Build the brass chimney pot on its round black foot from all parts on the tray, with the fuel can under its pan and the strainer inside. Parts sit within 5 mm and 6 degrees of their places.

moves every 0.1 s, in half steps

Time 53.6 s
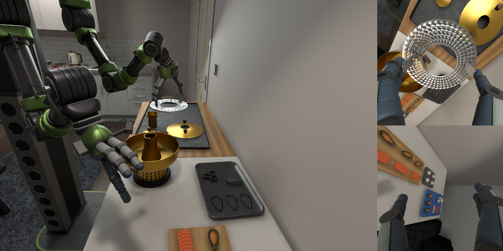C526 R474566318566546441527412461126t500425646i512574647m488574647e386569392 L483561456500600501582500558126t500574644i512425645m488425645e410554490

L471474355498528499500
L466478357498528499500
L461486358498528499500
L454496359498528499500i500532507
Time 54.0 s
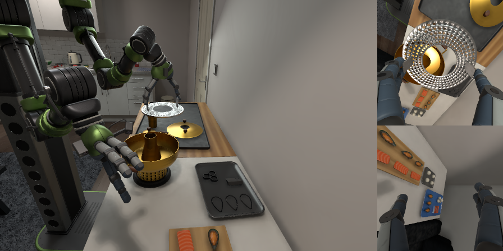C526 R474566318566546441527412461126t500425646i512574647m488574647e386569392 L478558433500600501590500545126t500574644i512425645m488425645e409547479

L451510362498526499500
L449534372498524499500
L454554389498522499500
L465568421498516499500
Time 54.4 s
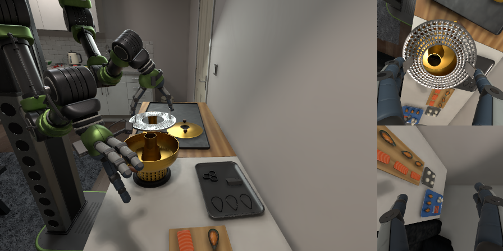C526 R474566318566546441527412461126t500425646i512574647m488574647e385569392 L471562414500600501594500534126t500574644i512425645m488425645e405543470

L477570453
L488552481
hold
hold
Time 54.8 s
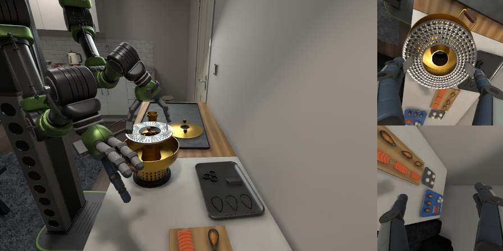C526 R474566318566546441527412461126t500425646i512574647m488574647e386569392 L469572408500600500595500530126t500574644i512425645m488425645e402544469

hold
hold
hold
L499516504
L500536506499502502500
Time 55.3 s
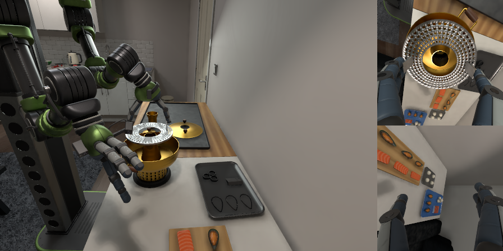C526 R474566318566546441527412461126t500425646i512574647m488574647e385569392 L468573408500600500595500530126t500574644i512425645m488425645e402544469

L500562506
L498582506
L497596503
L497600503
